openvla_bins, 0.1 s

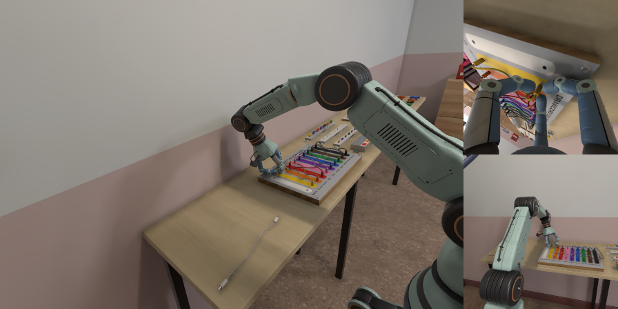R 182 66 909, 55 77 34, -36 -16 92, 16, tips 0 -18 133, 11 6 131, -15 10 133. Base. Camera 495, -9 -90 -42

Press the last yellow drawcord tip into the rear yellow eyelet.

128 128 128 128 129 130 40 128 128 128 129 129 128 128 127 128 128 128 128
